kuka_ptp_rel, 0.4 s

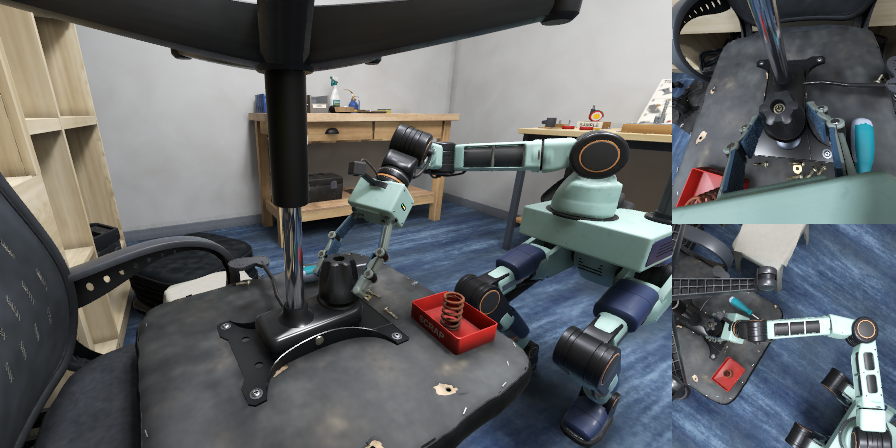R joints 60 96 100 102 68 -61 23, 703 -35 622, 65 21 -73, 33 -94 2, 77. Torso joints 20. Base. Camera 942 390 886, -45 -83 -33, -88 47 0

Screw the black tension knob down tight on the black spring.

PTP_REL {A1 -2.62, A2 4.16, A3 6.21, A4 -18.14, A5 27.21, A6 -4.30, A7 -50.33}
SET_torso({t1 2.6})
